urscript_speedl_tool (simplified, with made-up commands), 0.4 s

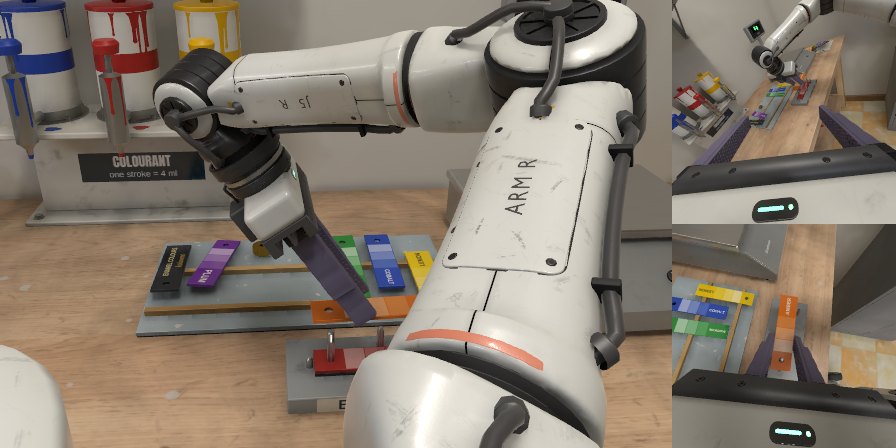R 25 354 544, 54 84 7, 13 0 -99, 35. L -322 179 324, 68 38 63, 55 30 -78, 128. Camera 458, 0 44 90, 100 -1 0

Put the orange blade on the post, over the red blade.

right: speedl(in_tool([-0.015, 0.007, 0.030, -0.03, 0.00, 0.06]), a=5)
right: rq_move(205)
left: speedl(in_tool([0.000, 0.000, 0.000, 0.00, 0.00, 0.00]), a=5)
left: rq_move(0)
